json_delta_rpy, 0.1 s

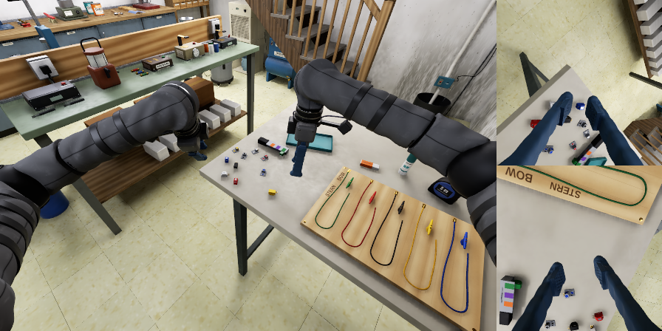R 587 -64 101, -3 0 -100, -100 9 3, 44. L 594 234 111, 46 6 -88, 86 19 47, 21. Camera 101 12 551, 71 11 -69, 15 -99 0

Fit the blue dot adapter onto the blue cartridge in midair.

{"right": {"position": {"x": 5.9, "y": 8.9, "z": -3.3}, "rotation": {"roll": 0.2, "pitch": 0.0, "yaw": 7.8}, "grip": 0.17}, "left": {"position": {"x": 6.2, "y": -5.3, "z": -4.2}, "rotation": {"roll": 5.8, "pitch": -2.1, "yaw": -7.3}}}
